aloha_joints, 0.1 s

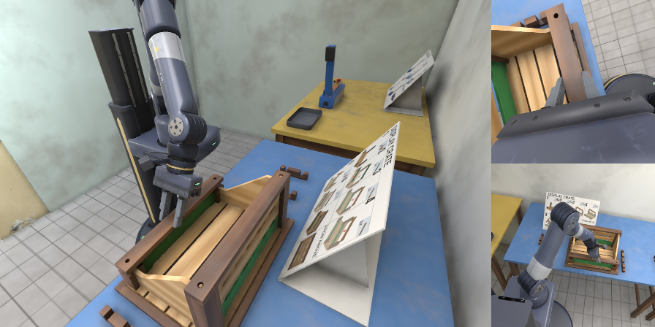R joints 39 36 101 -46 33 -91, 368 -359 865, -1 -49 -87, -100 2 0, 35. Torso joints 460. Base. Camera 733 -621 1293, -41 72 -56, 88 48 -3
[0.679, 0.637, 1.757, -0.800, 0.570, -1.581, 0.32, 0.460, 0.000, 0.000, 0.000]

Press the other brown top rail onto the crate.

[0.686, 0.644, 1.752, -0.799, 0.566, -1.588, 0.00, 0.460, 0.000, 0.000, 0.000]
